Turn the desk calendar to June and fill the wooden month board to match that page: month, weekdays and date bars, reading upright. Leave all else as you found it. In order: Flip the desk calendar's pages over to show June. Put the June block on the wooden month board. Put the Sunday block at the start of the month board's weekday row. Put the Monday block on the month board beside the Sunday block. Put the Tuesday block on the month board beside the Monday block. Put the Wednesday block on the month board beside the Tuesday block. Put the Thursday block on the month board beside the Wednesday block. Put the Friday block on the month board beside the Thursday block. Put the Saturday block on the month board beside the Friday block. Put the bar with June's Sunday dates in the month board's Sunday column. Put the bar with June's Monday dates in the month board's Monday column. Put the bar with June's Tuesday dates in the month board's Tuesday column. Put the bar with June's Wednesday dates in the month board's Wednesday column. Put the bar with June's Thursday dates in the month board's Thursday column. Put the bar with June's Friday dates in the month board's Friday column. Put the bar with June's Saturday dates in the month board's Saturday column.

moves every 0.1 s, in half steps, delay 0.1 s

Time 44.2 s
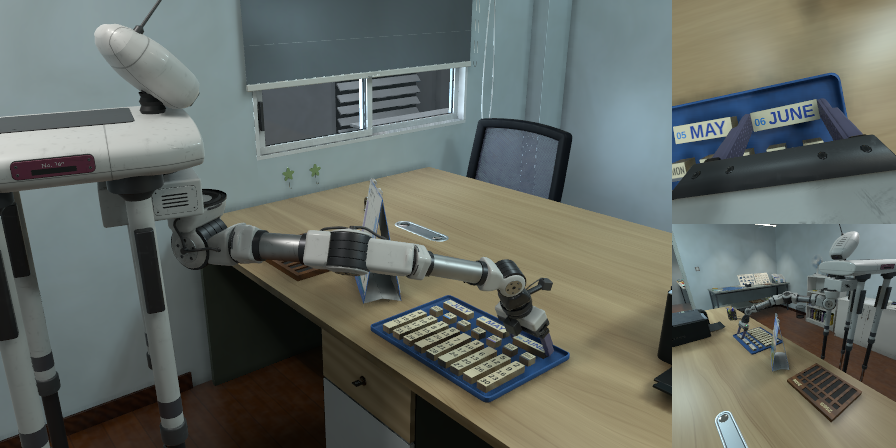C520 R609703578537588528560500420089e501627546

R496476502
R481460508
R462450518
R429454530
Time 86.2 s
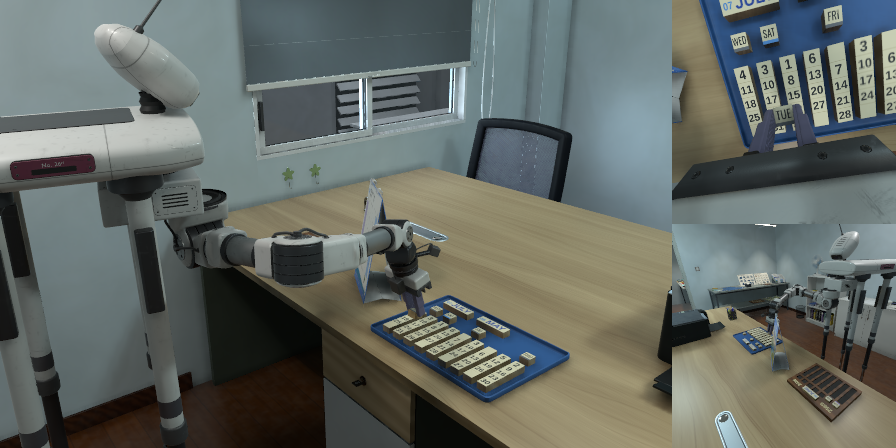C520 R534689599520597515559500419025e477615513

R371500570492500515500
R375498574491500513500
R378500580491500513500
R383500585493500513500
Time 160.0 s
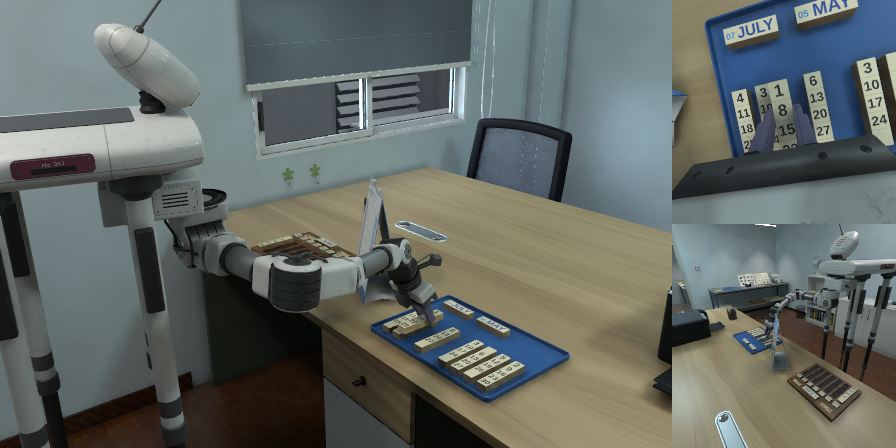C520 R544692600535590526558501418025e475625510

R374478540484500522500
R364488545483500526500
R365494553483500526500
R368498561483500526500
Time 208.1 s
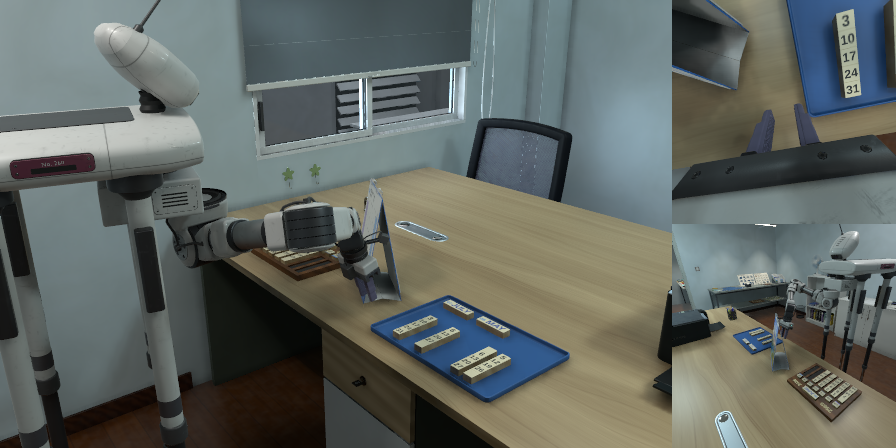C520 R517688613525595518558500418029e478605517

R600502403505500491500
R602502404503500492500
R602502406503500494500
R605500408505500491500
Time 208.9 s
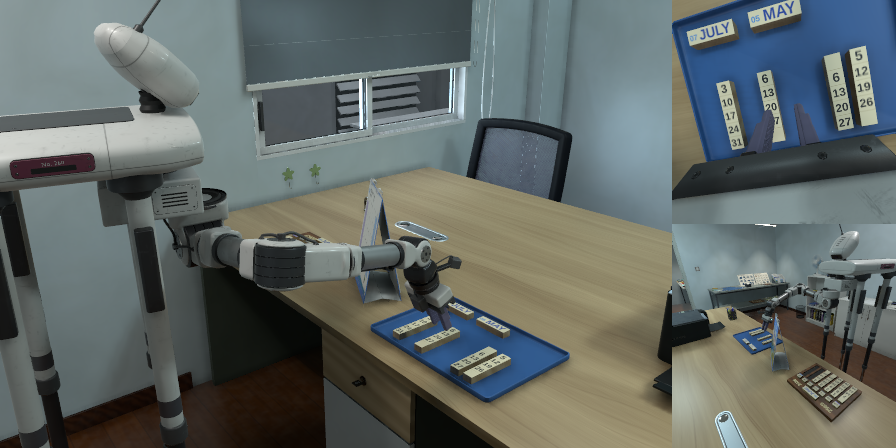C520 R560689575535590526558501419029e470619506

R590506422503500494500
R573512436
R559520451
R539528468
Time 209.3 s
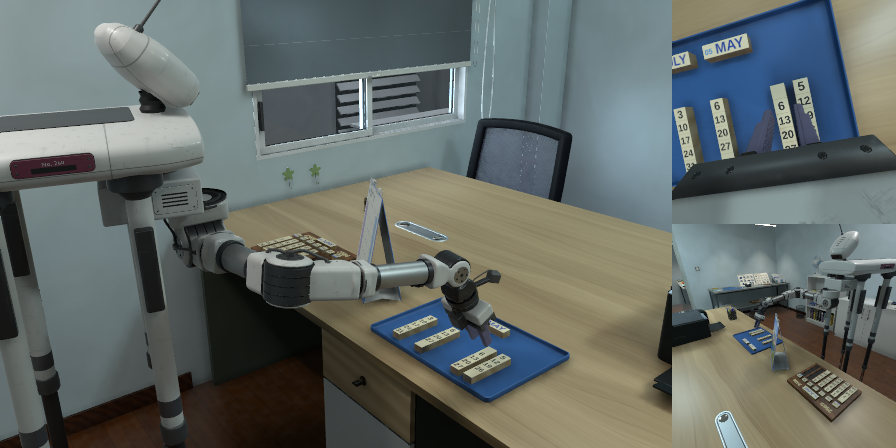C520 R578691561537589528558501419029e474627509

R519530486
R506524495
hold
hold
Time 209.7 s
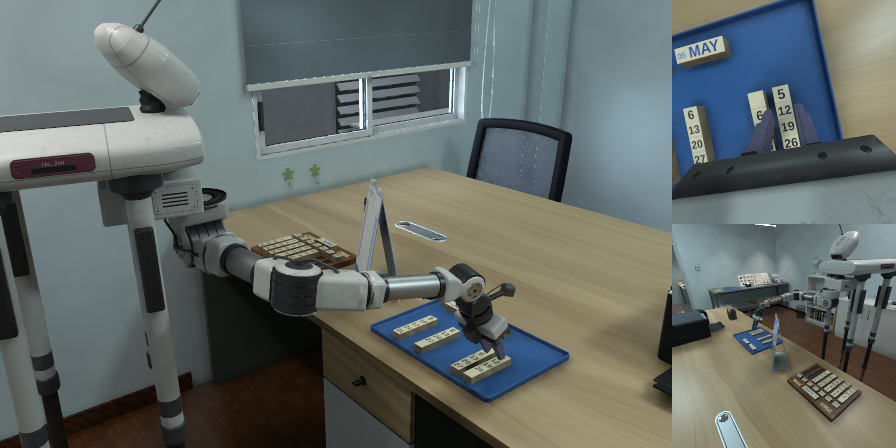C520 R582696558538588527558501419029e475630510

hold
hold
hold
R498512500
R498522500
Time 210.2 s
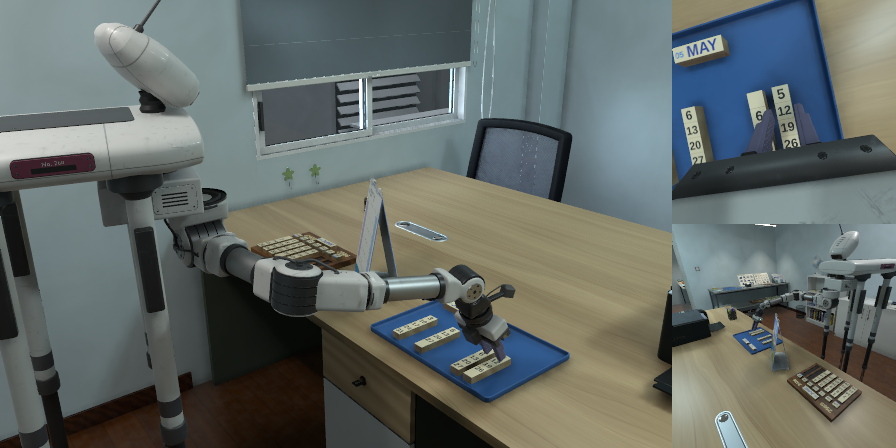C520 R581697558538588527558500418029e475630510

R498526500
R500520500
R500514500
R500512500
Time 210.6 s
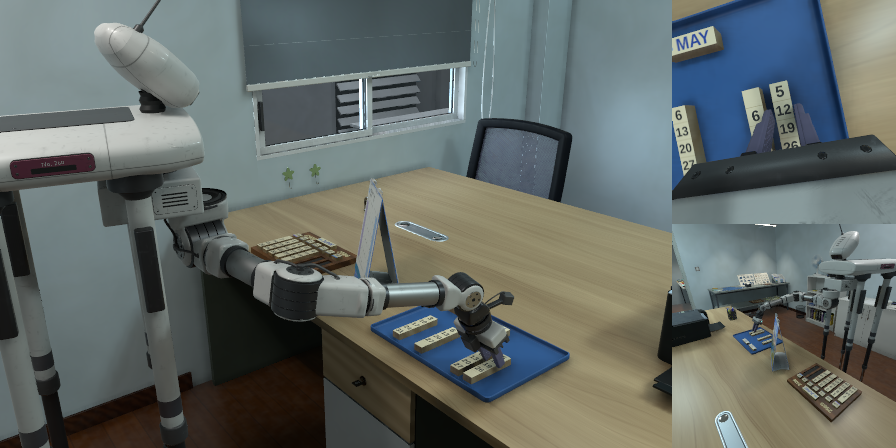C520 R581701558538588527558500418029e476632510

R500508500
R500506500
hold
R500502500500500498489
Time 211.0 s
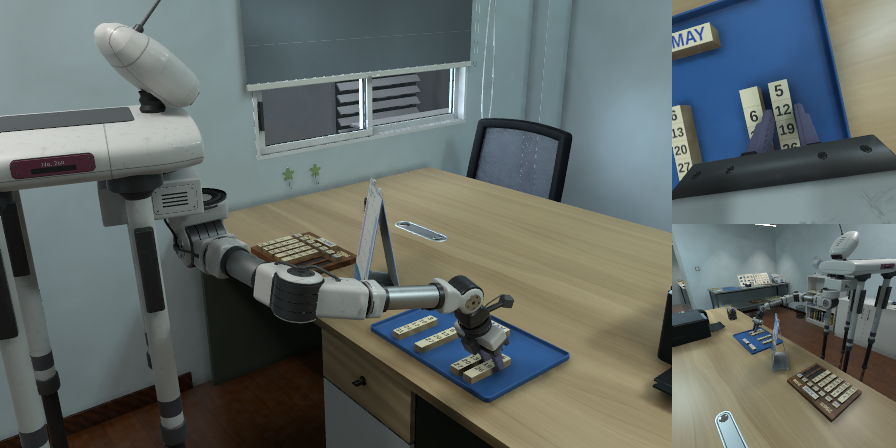C520 R581702558538588527558500418029e476633510

hold
R500500500
hold
hold
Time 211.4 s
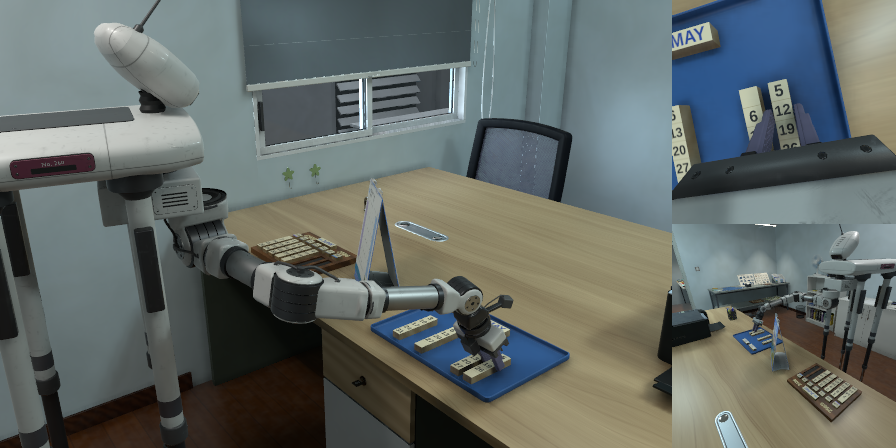C520 R581702558539588527558500418025e475633510

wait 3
R500498500500500500504
R500494500
R500486500
R496476502
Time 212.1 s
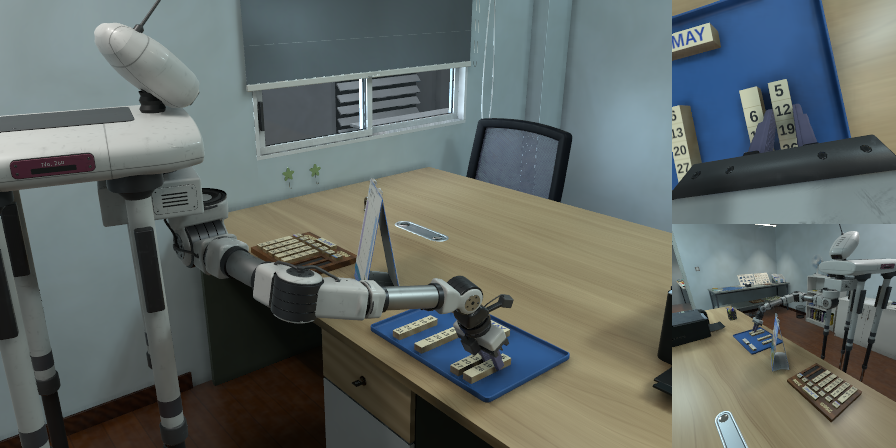C520 R581702558539588527558500418025e475632510

R483462514500500502500
R465450528498500502500
R437454549496500504500
R411466568495500509500
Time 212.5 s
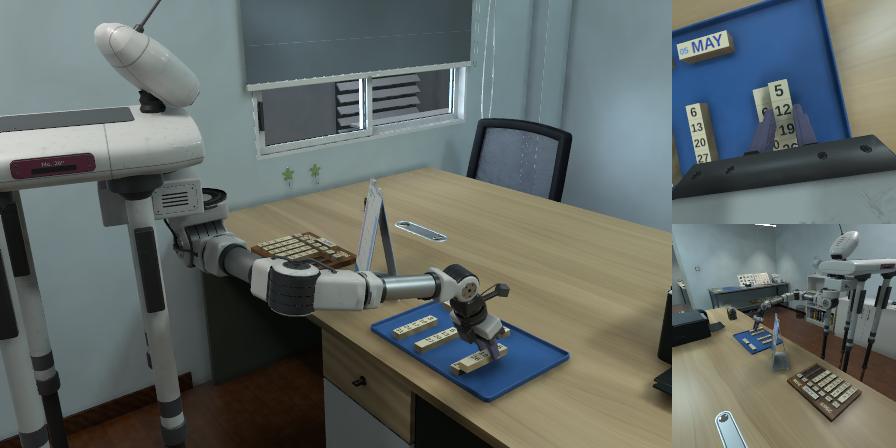C520 R576694561538589526558500418025e472625508

R394480582493500513500
R389486587492500515500
R385492589490500515500
R385494589490500517500
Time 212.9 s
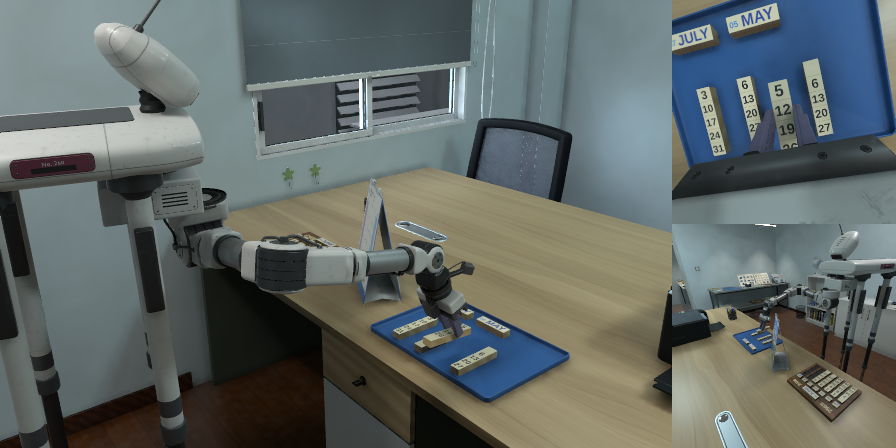C520 R555689577531593521557500418025e470612508

R385498591490498517500
R385498593490498517500
R385498593490500517500
R388498595490500517500e545498539
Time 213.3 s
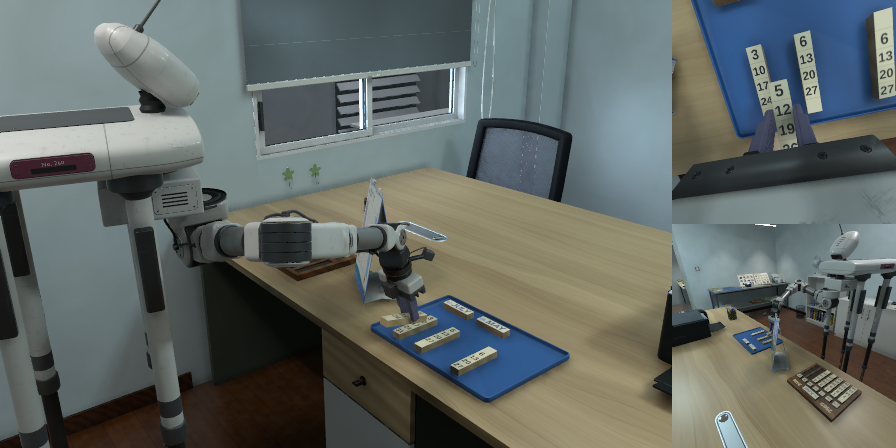C520 R531689595521597514558499419025e474604514

R390500599492500515500e553510546
R392500600493500513500e559504560
R397500604493500511500
R399500606493500511500
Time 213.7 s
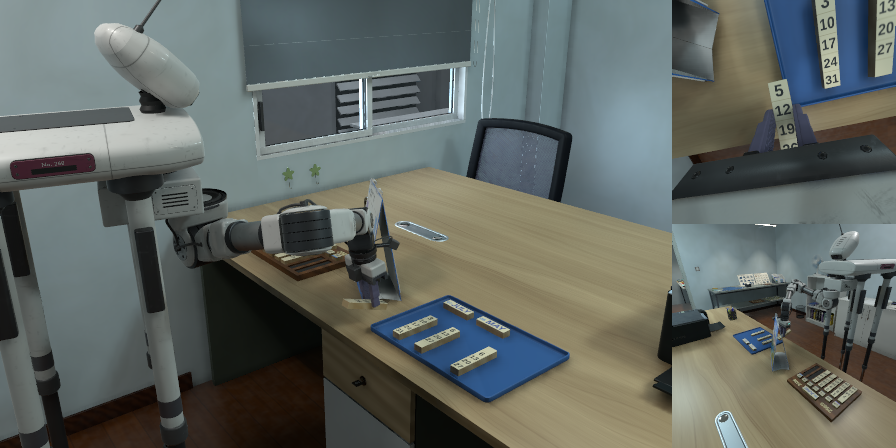C520 R508688614512599508558500418025e485604527

R405500611
R412498614498498504500
R419500620502498500500
R427500625504500498500
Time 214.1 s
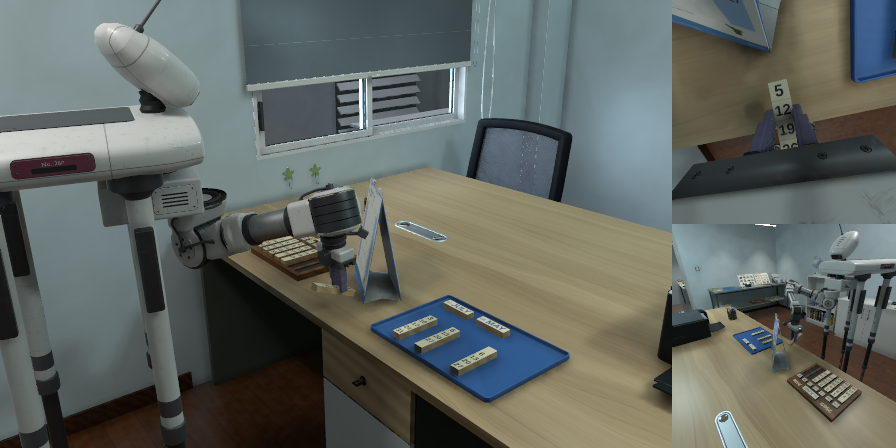C520 R489688636508600504558499419025e498602551

R440500631507500493500
R451500638511500487500
R461500641514500482500
R471500644516500478500
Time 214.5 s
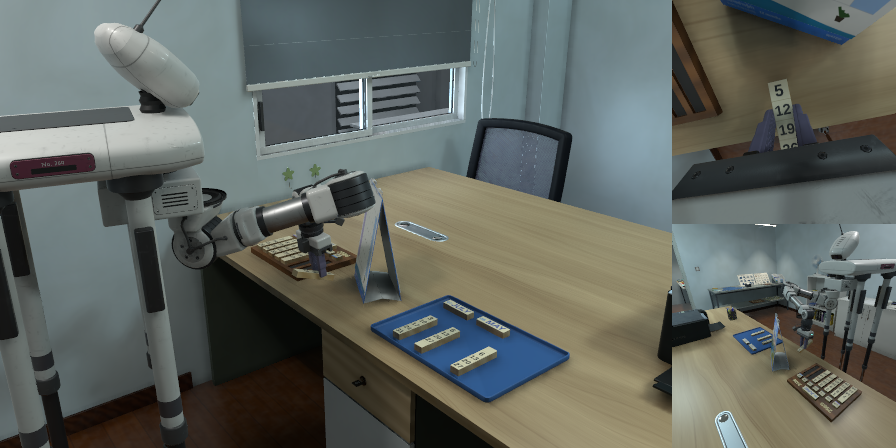C520 R477689662514599509558499419025e503603582

R482500645517498476500
R488498646519498474500
R493496636517500476500
R497496621516500480500
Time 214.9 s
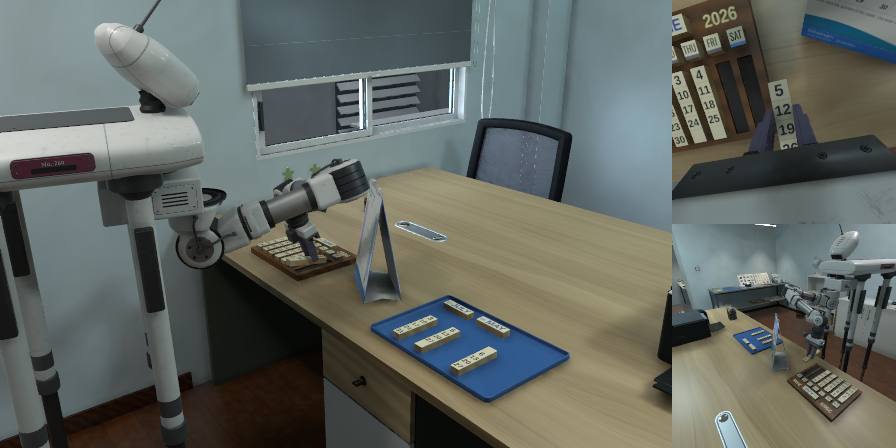C520 R472689692530593521558499419025e498605609

R499504599511500487500
R500512574507498491500
R503522542
R504526516
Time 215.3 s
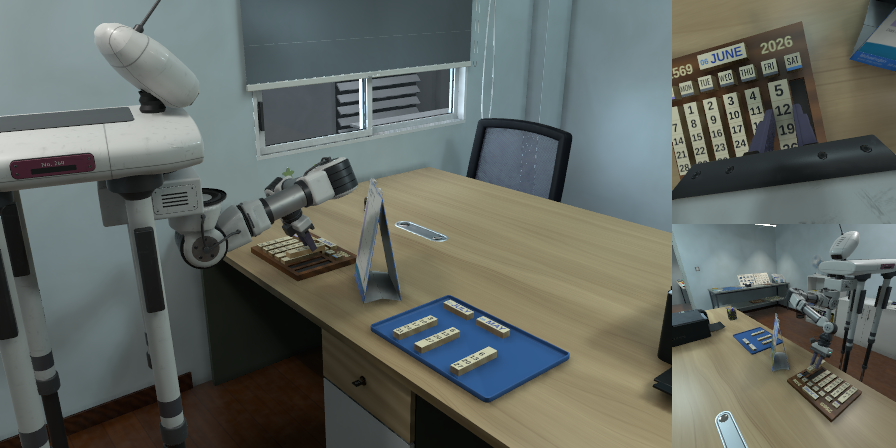C520 R471690710537589527559500419025e493609622

R504522502
R502512500
R500508500
R500506498
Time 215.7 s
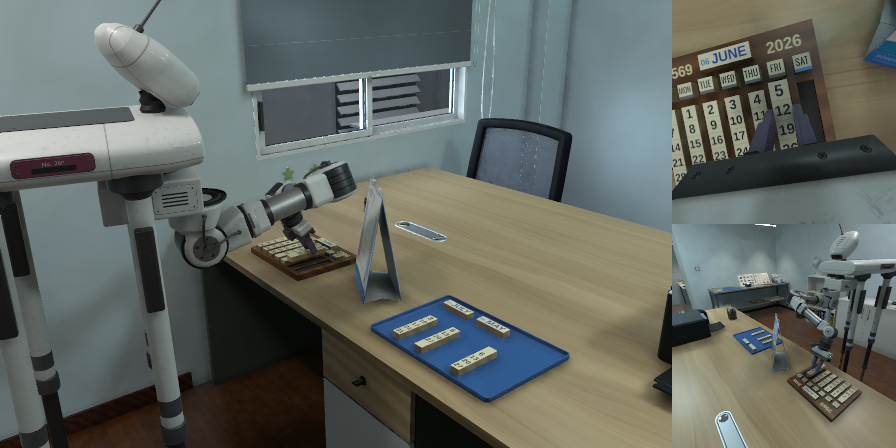C520 R471694711538589527559500419025e494611622

R500504498
R500504498
R500504500
hold
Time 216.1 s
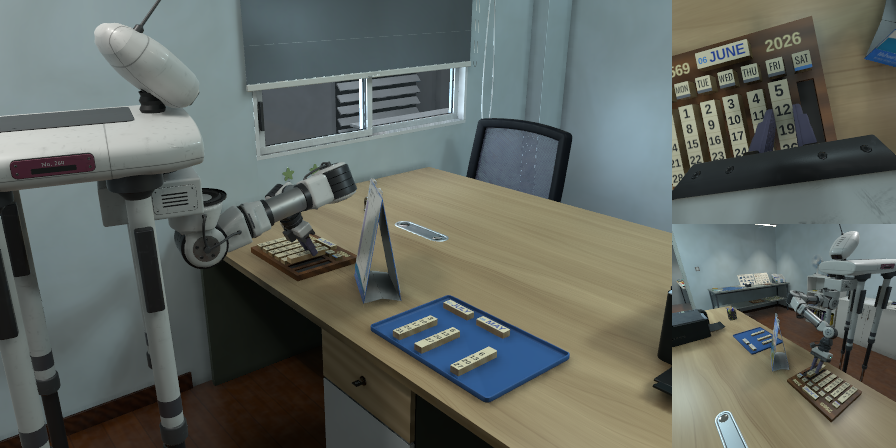C520 R471695711537589527559500419025e494612622

hold
R500500500
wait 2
R500506500
R500512500
R498514500
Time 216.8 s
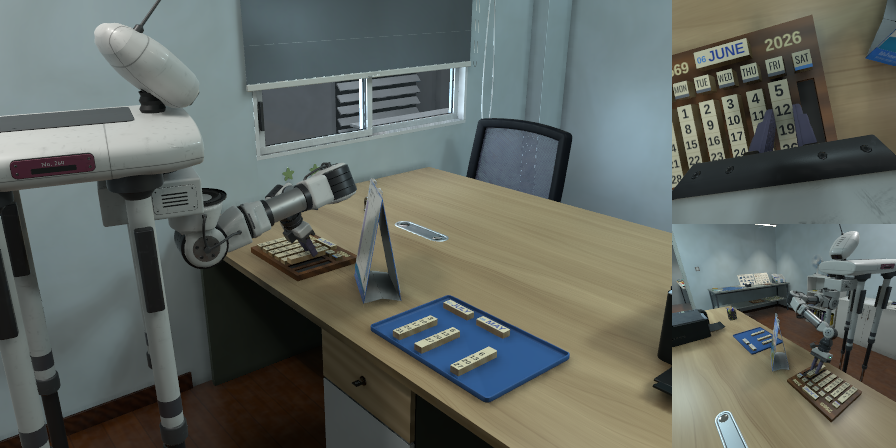C520 R471696711537589527559500419025e494612623

R498512500
R500510500
R500510500
R500510500
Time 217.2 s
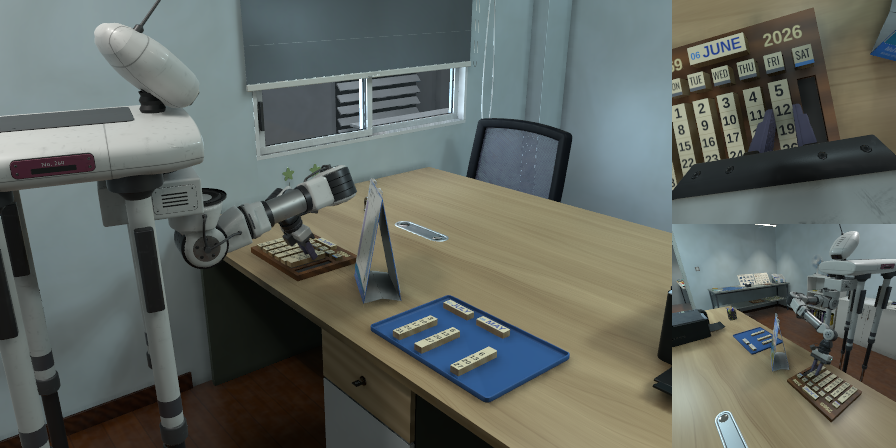C520 R471699711538589527559500419025e494614623

R500510500
hold
hold
hold
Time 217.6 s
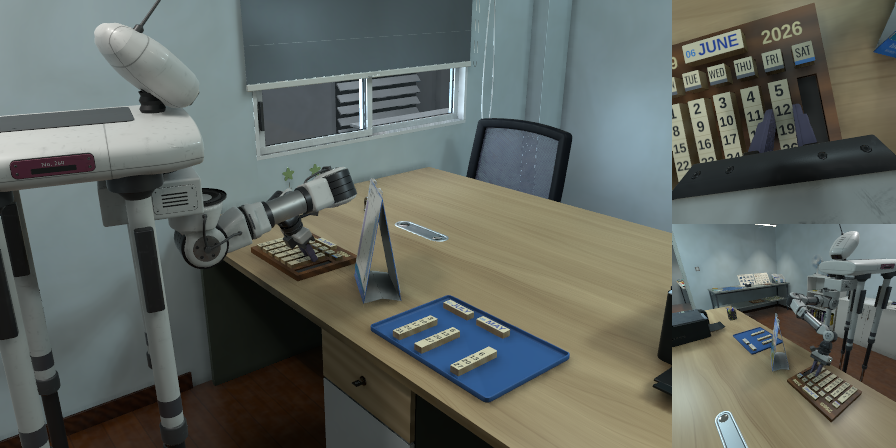C520 R471700711538589527559500419025e494614623

R500500500500500500510
R500500500500500500504
hold
hold
R500492500
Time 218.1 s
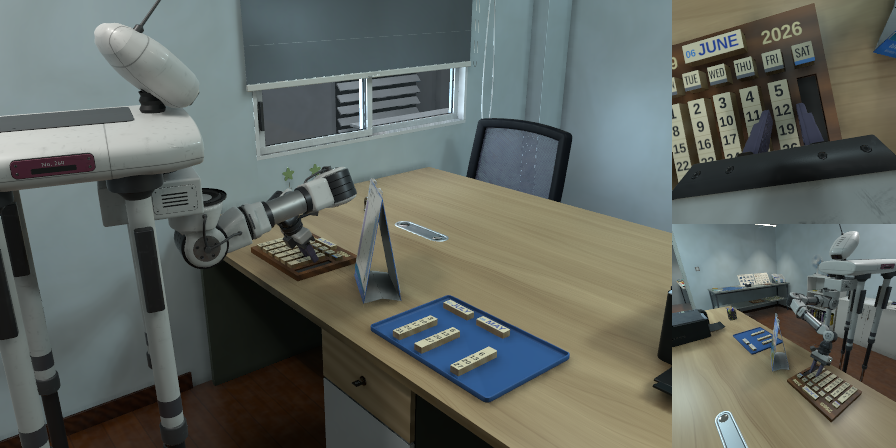C520 R471700711538589527559500419031e494614623

R500478500
R501462490
R503454472498500502500
R510458441496500504500
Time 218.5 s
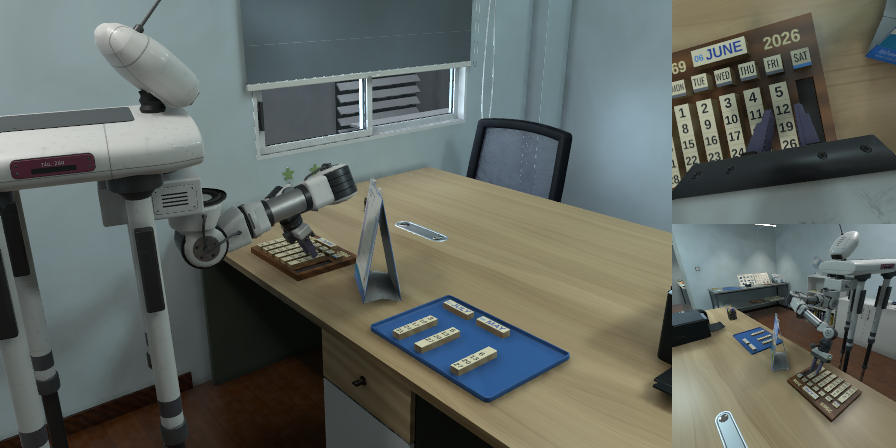C520 R471694709537589527559500419029e494610620

R514470408495500507500
R519482383493500509500e527464398
R520490371491502511500e531486382
R526494366491502513500e532510366
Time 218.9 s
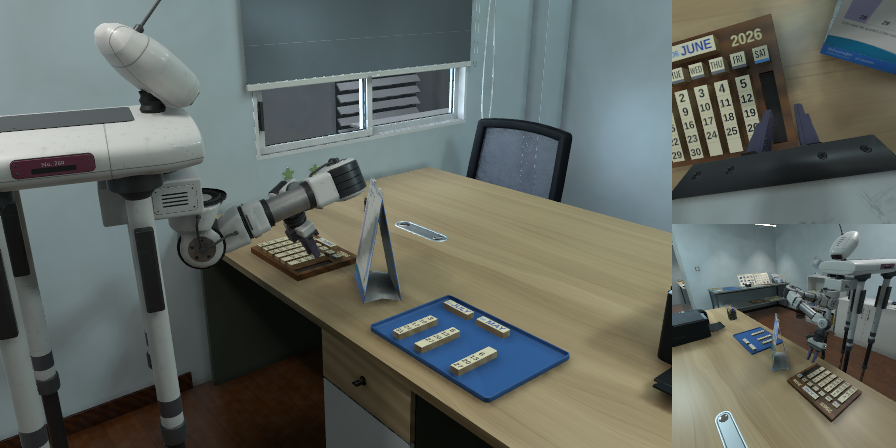C520 R475689687532592523559500419029e500604600

R530498366491500513500e523512357
R538500367493500511500
R542500371493500509500
R550500372493502507500
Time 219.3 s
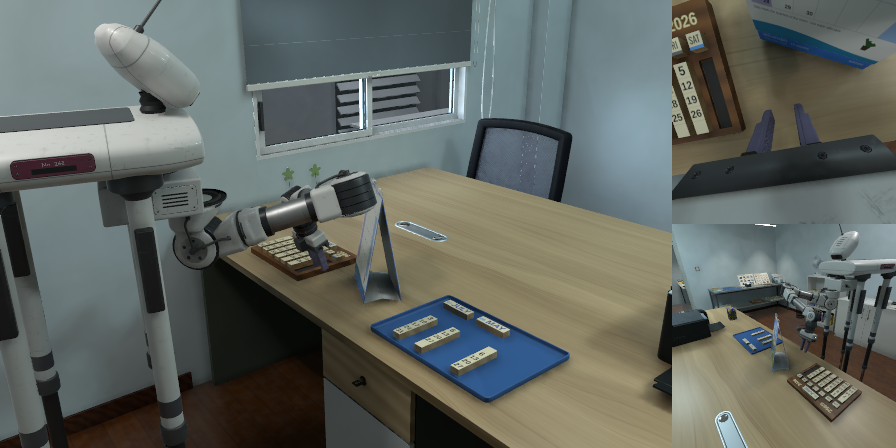C520 R483688661526595519559500419029e503605571

R559500377495502507500
R567500380
R574500385
R583500390500500498500
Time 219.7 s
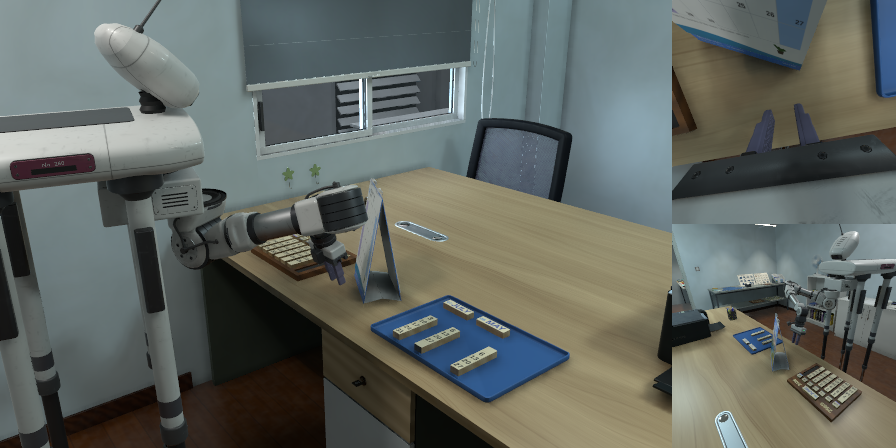C520 R496688637523596517558500418029e494604541

R587502396502500496500
R594502401501500494500
R600502407503500494500
R605500412505500491500
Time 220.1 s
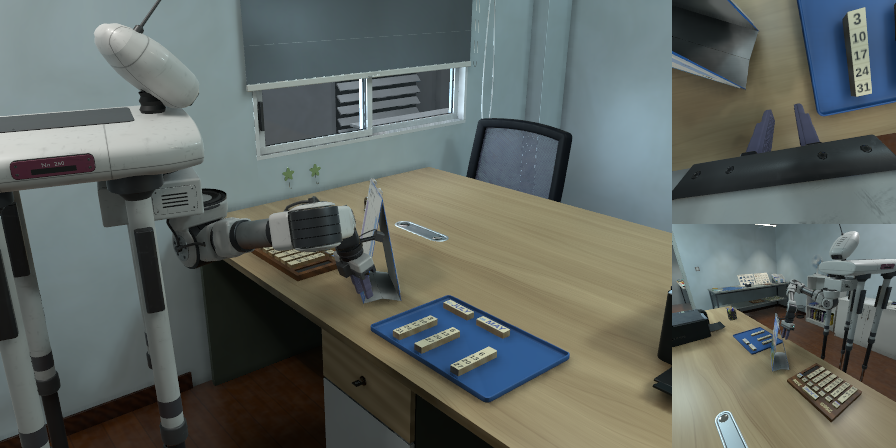C520 R515688617526595519558500419029e482605521

R607502416507500489500
R610502420507502487500e463518458
R613504425509502487500
R607504432509500487500
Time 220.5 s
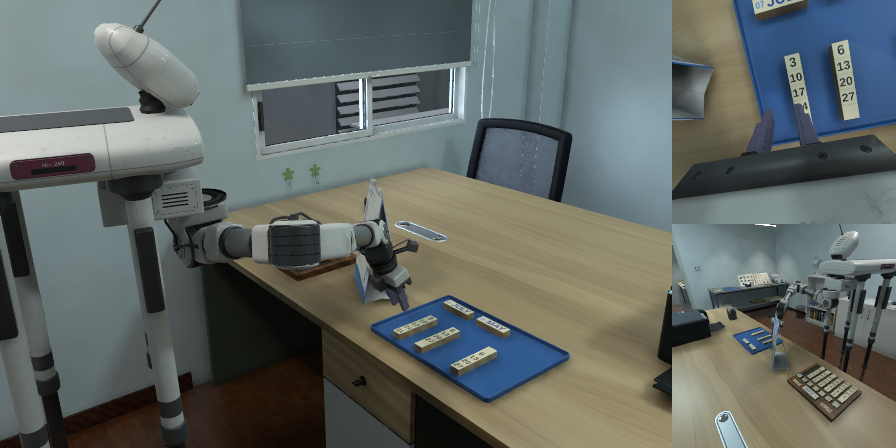C520 R538689601533591524558500418029e474610512

R598506439507500489500
R581512451
R560522463502500496500
R538530478
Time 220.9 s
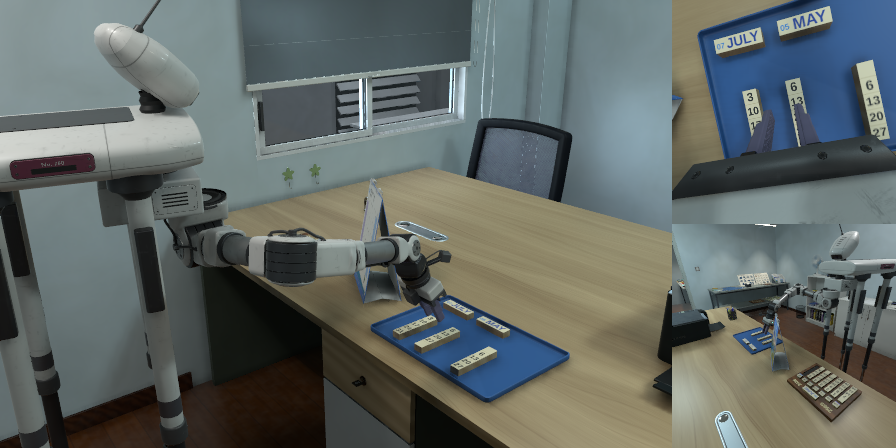C520 R555691591537589527558500419029e474617510

R517530490
R506522497
R500512502
hold
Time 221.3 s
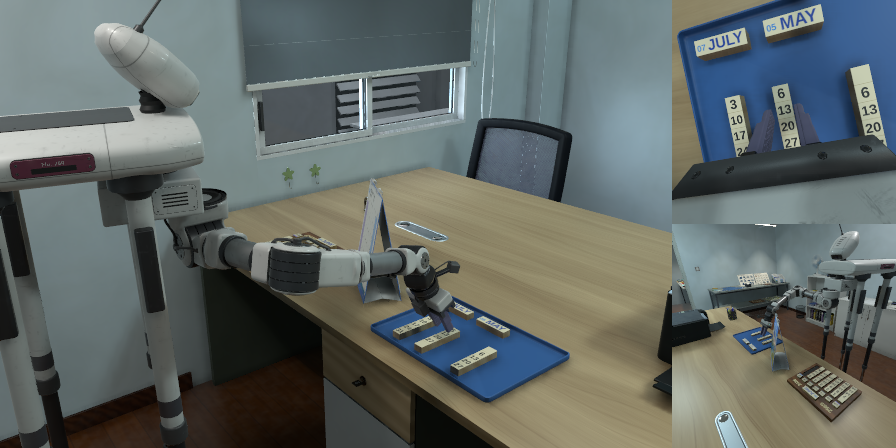C520 R558696590538588527558500418029e475620511

hold
hold
hold
R500512500
R500524500
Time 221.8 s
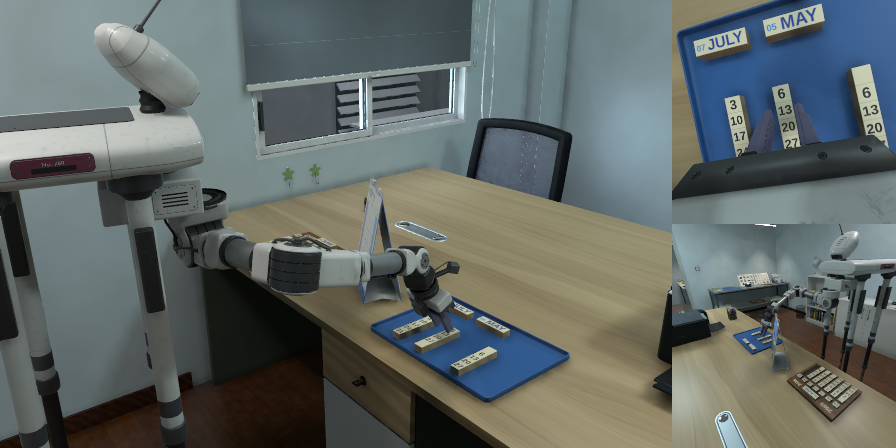C520 R558697590538588527558500418029e475620511

R500528500
R500522500
R500516500
R500512500
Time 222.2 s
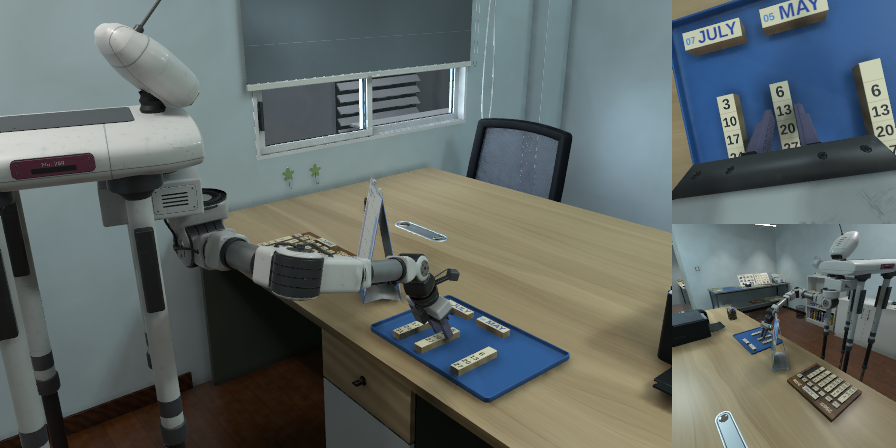C520 R558701590538588527558500419029e476623511

R500508500
hold
R500502500
R500502498500500500489
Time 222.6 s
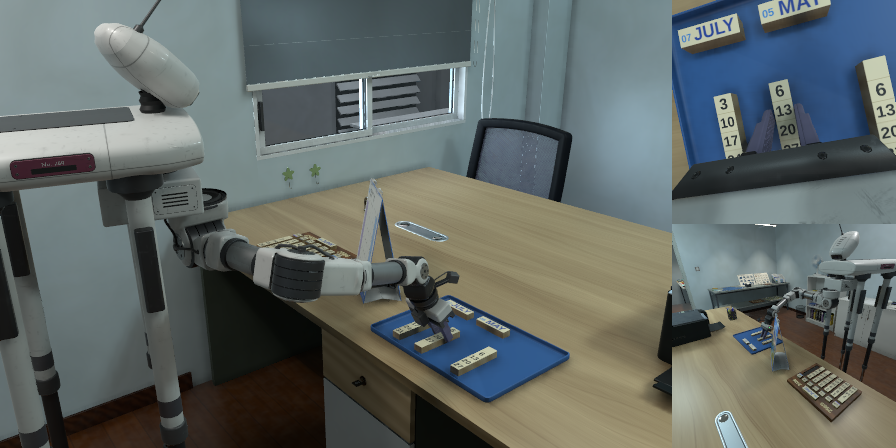C520 R558703590538588527558500418029e476623511

hold
hold
hold
hold
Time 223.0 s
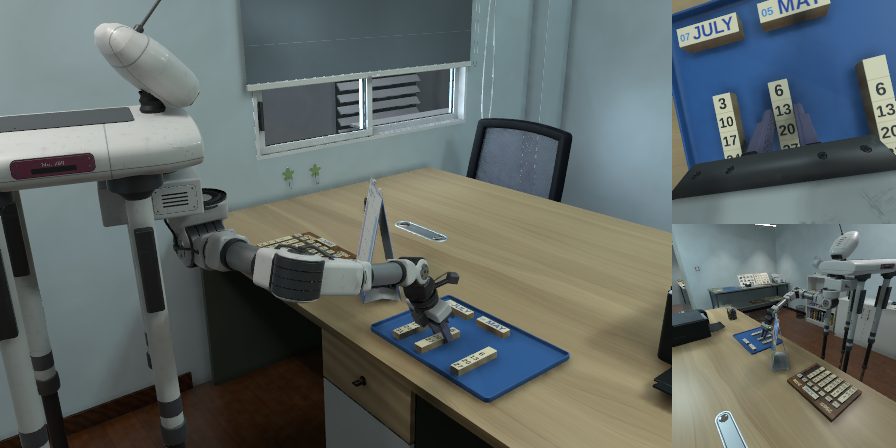C520 R558703590538588527558500418025e476623511

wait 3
R500498500500500500504
R500494500
R500484500
R498474502
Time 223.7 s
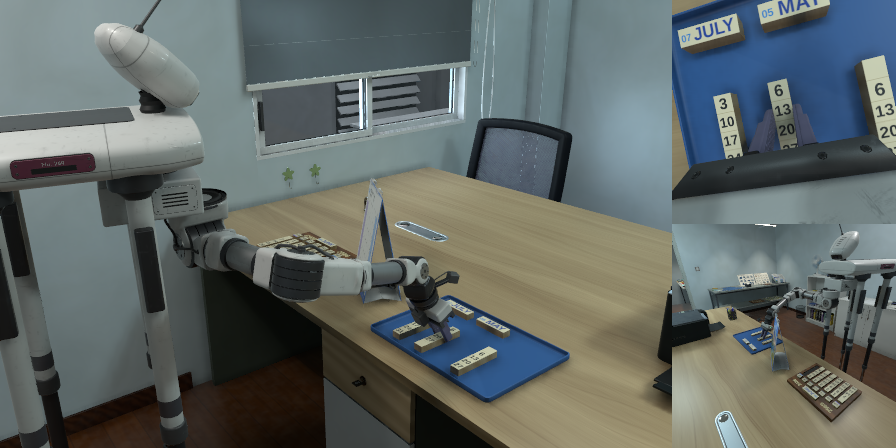C520 R558701590538588527558500418025e476623511

R487460507
R468450516500500502500
R435452527497500506500
R406462538491500513500
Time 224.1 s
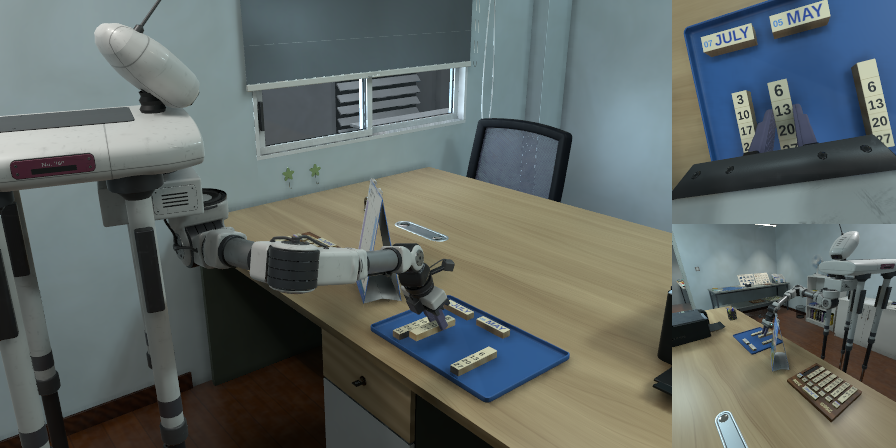C520 R551693593537589526558500418025e473616510

R384476547488500519500
R377486552486498522500
R373494556484498524500
R374496560484500524500
